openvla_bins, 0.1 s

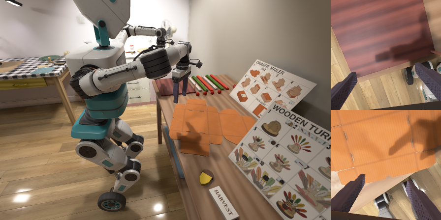R 83 -72 887, -1 84 55, -53 46 -71, 90. L -31 -328 1259, 0 83 56, 3 56 -83, 128. Base. Camera 585, 0 -83 -56

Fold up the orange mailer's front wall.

124 131 128 129 139 137 179 128 128 128 128 128 128 255 128 128 128
